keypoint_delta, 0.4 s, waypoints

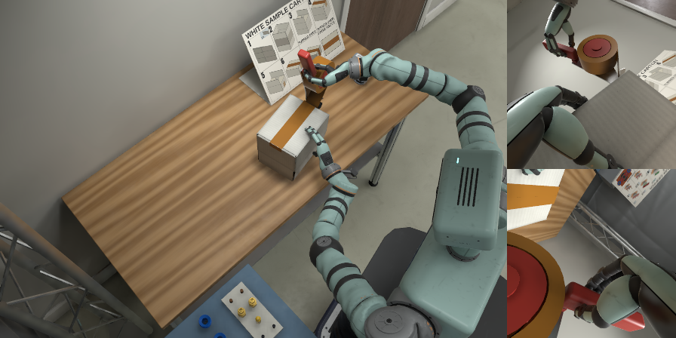R 133 1049 929, -80 16 58, -59 4 -81, 17, tips 11 22 104, 17 50 104, 3 54 106. L 150 1285 828, -43 46 78, 22 89 -40, 81, tips 13 10 103, 18 -89 104, 3 -90 105. Base. Camera 1419, -3 87 49, 100 4 0

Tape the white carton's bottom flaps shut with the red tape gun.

R477501469491501488509502513t515536482i500486494m501485493 L498504501501497500502512497t500500501i499515503m500514501 B500500500
